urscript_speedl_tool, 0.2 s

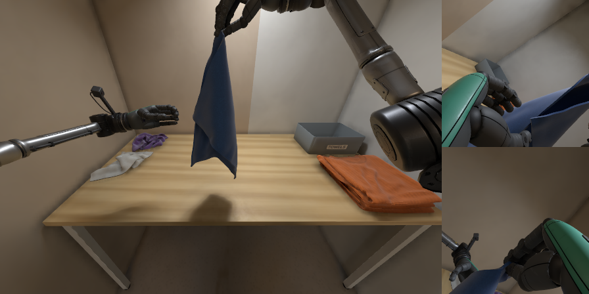R 0 -52 438, -64 76 11, -75 -65 12, 0, tips 16 43 123, 22 51 126, 5 47 125, -13 47 122, -28 49 109. L -167 151 456, 89 -10 -44, -44 1 -90, 36, tips 15 -21 125, 21 -72 125, 4 -72 125, -13 -73 121, -28 -75 109. Base. Head 0 24. Camera 523, 0 52 86, 100 0 0

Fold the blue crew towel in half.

speedl(in_tool([0.013, -0.004, -0.005, 0.04, 0.07, -0.10]), a=5) # right
rq_move(255) # right
set_thumb([0.000, 0.000, 0.000]) # right
set_index([0.000, 0.000, 0.000]) # right
set_middle([0.000, 0.000, 0.000]) # right
set_ring([0.000, 0.000, 0.000]) # right
set_little([0.000, 0.000, 0.000]) # right
speedl(in_tool([0.018, -0.023, 0.012, -0.07, -0.10, -0.03]), a=5) # left
rq_move(159) # left
set_thumb([0.000, 0.000, 0.000]) # left
set_index([0.000, 0.000, 0.000]) # left
set_middle([0.000, 0.000, 0.000]) # left
set_ring([0.000, 0.000, 0.000]) # left
set_little([0.000, 0.000, 0.000]) # left
set_base([0.000, 0.000, 0.00])
set_head([0.00, 0.00])
